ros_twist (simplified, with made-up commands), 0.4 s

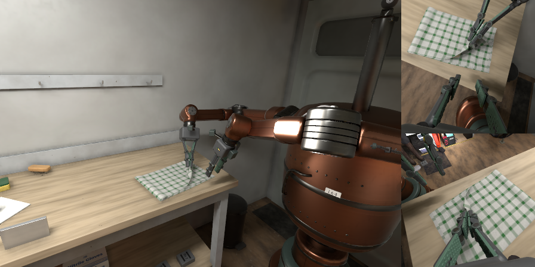R 394 -515 66, 25 45 -86, 96 -25 14, 3. L 356 -362 93, 6 -41 -91, -99 -14 0, 45. Camera 880 291 558, -53 -78 -33, -84 55 5

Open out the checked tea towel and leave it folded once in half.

right_twist: {linear: {x: 0.057, y: -0.093, z: 0.000}, angular: {x: 0.40, y: -0.06, z: -0.53}}
right_gripper: {position: 0.005}
left_twist: {linear: {x: -0.027, y: -0.121, z: -0.060}, angular: {x: 0.02, y: 0.01, z: 0.02}}
left_gripper: {position: 0.045}
